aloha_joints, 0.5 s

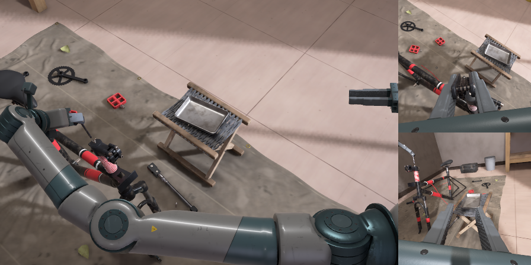R joints 25 23 -13 101 -94 66 -28, 650 -87 586, 33 91 -26, 85 -41 -33, 45. L joints 64 82 -48 47 113 -79 -37, 556 818 703, 62 -27 -74, -8 -96 28, 28. Torso joints 341. Camera -166 537 1596, 58 -7 -81, -11 -99 1
[1.125, 1.432, -0.834, 0.817, 1.970, -1.377, -0.647, 0.22, 0.441, 0.405, -0.227, 1.763, -1.645, 1.159, -0.488, 0.35, 0.341]

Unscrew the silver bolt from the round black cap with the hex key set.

[1.149, 1.402, -0.821, 0.748, 1.964, -1.432, -0.727, 0.00, 0.440, 0.406, -0.226, 1.763, -1.644, 1.159, -0.488, 0.35, 0.341]
